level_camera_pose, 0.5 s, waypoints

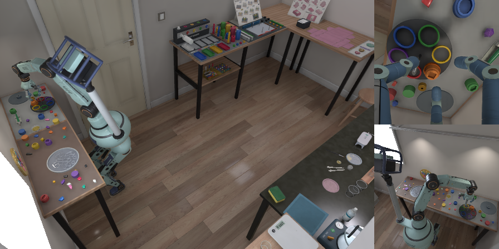R -1175 1277 1545, -3 100 -2, -86 -4 -50, 63, tips 0 -40 146, 34 20 146, -34 19 146. Base. Camera 1411, 1 71 70, 100 -1 0
R206819636497600498414496450063t500500500i500500500m500500500 B500500500

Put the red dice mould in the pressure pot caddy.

R226822590494600496414493450063i501500500m499500500
